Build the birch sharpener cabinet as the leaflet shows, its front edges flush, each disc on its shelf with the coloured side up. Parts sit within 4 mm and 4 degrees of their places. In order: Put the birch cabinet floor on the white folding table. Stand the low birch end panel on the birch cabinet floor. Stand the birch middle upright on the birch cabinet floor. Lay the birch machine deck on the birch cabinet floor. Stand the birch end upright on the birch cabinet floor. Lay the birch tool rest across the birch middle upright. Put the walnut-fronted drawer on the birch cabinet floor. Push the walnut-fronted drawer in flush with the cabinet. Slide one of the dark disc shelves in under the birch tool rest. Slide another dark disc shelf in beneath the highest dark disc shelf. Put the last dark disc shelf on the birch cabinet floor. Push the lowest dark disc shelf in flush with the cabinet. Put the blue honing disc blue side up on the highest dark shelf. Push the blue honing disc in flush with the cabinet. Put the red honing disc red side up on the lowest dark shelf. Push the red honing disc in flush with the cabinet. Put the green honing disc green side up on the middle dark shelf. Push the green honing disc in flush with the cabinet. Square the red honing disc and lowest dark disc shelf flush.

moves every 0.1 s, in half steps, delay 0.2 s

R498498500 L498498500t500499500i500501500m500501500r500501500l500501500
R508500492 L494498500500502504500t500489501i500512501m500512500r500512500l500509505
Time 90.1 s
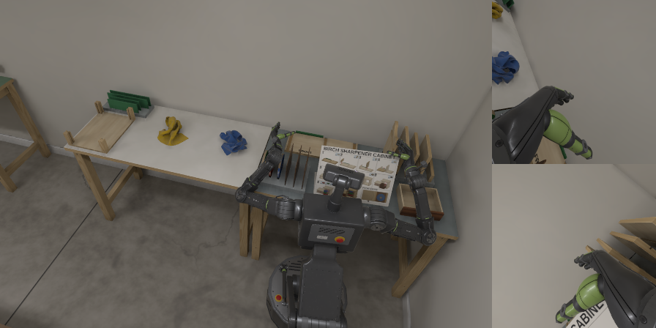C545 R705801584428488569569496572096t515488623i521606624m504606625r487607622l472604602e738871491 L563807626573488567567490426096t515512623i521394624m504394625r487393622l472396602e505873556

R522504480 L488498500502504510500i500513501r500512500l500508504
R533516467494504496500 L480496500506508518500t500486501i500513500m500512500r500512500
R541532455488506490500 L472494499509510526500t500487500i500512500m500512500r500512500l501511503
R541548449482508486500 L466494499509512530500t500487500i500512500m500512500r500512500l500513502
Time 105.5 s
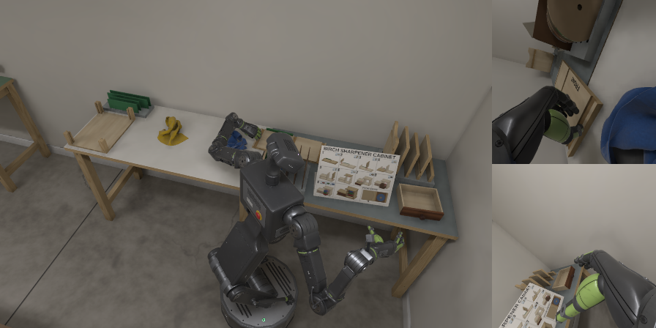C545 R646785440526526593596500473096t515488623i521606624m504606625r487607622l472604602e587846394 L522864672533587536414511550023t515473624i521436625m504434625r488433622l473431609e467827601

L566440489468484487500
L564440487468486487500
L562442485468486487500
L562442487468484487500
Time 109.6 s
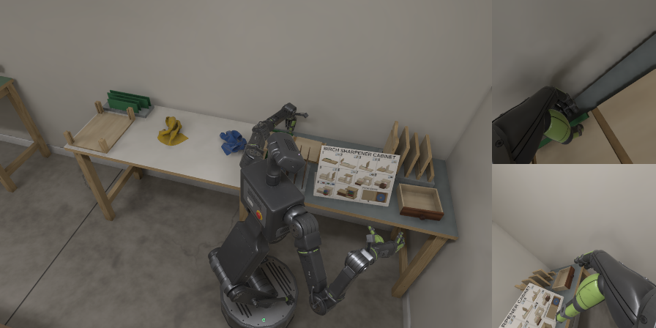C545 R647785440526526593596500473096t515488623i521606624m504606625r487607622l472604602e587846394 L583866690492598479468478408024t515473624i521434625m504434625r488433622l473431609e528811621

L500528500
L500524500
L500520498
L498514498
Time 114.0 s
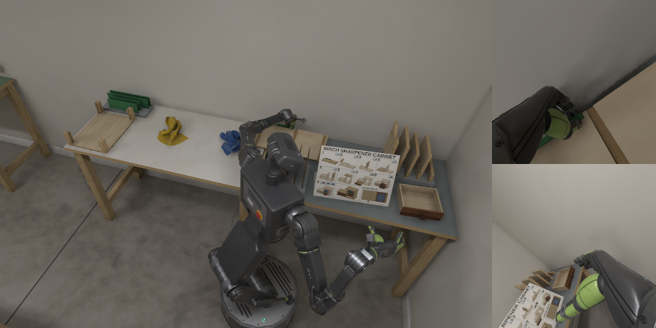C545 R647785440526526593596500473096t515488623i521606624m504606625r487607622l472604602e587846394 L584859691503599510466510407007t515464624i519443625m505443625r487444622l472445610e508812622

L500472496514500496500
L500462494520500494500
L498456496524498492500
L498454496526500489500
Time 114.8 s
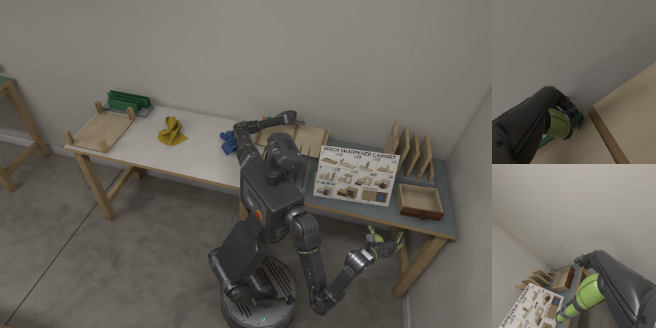C545 R647785440526526593596500473096t515488623i521606624m504606625r487607622l472604602e587846394 L584848691512593535468537413007t515464624i519443625m505443625r487444622l472445610e500810622

L498464496526498491500
L498464496526500489500
L498468498526500489500
L500470498526500491500
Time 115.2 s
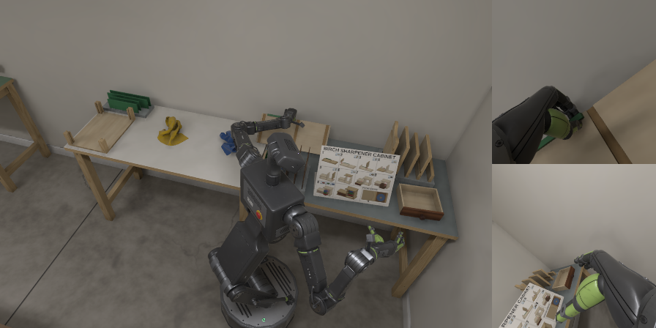C545 R647785440526526593596500473096t515488623i521606624m504606625r487607622l472604602e587846394 L584841692518584552471555422006t515464625i519443625m504443625r487445621l472445610e496809621

L498472498526500491500
L498476498526500489500
L498478498526500489500
L500478500526500489500
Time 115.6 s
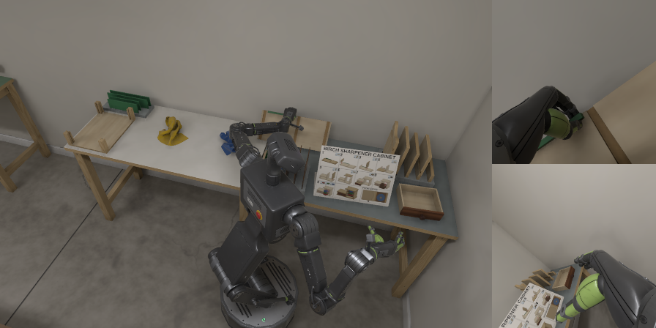C545 R647785440526526593596500473096t515488623i521606624m504606625r487607622l472604602e587846394 L585836693524569569476573436006t515465625i519443624m504443625r487445621l472445610e494811620

L500480500526500489500t503463481m500508497
L500484498526500489500
L500486498524500492500e506512498
L498488498520498492500e510510500
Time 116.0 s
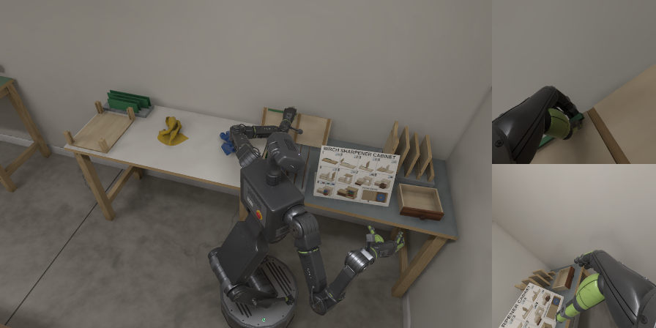C545 R647785440526526593596500473096t515488623i521606624m504606625r487607622l472604602e587846394 L585833694529552580481585451006t515465625i519444624m503443625r487445622l472445610e494814619

L498488498516498494500
L500492496510500496500
L498492496
hold
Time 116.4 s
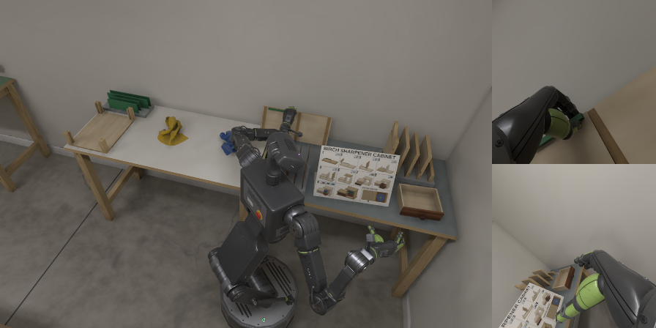C545 R647785440526526593596500473096t515488623i521606624m504606625r487607622l472604602e587846394 L585832695530542585485591461006t515465625i519444624m503443626r487445622l472445610e496816619

hold
hold
hold
L498492494t502463481i501516493
hold
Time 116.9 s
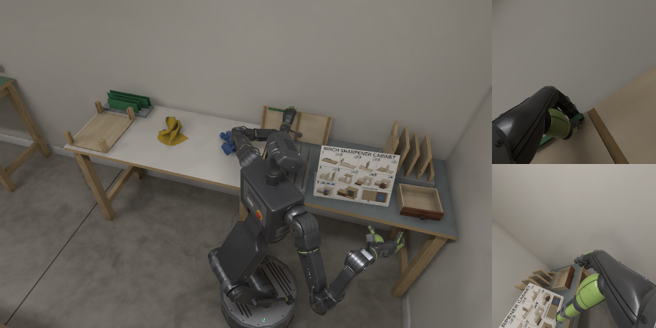C545 R647785440526526593596500473096t515488623i521606624m504606625r487607622l472604602e587846394 L585832695531541586485591461006t515465625i519444624m503443626r487445622l472445610e496816619

hold
Li500515494
hold
L500490496
L500476494
L500460494
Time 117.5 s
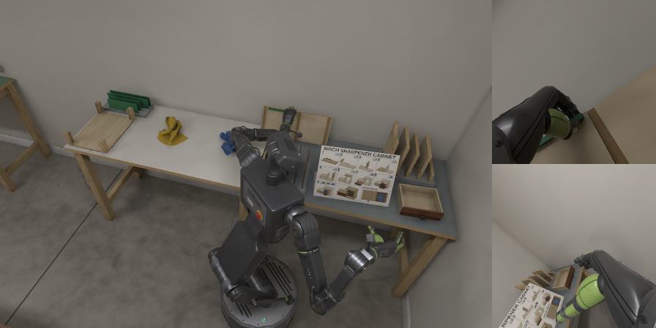C545 R647785440526526593596500473096t515488623i521606624m504606625r487607622l472604602e587846394 L585832695531541586485591462006t514465625i520444625m503443626r487445622l472445610e496816619

L494442492
L490432488
L488422484i501512495m501507497r500505498
L486420482
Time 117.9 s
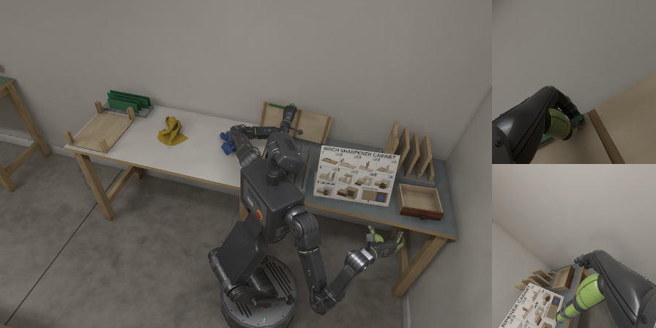C545 R647785440526526593596500473096t515488623i521606624m504606625r487607622l472604602e587846394 L585825694531541586485591461007t514466625i520446624m503444625r487445622l472445610e494814620

L486428484
L490444488i499509496r501505498
L496466490
L498484494
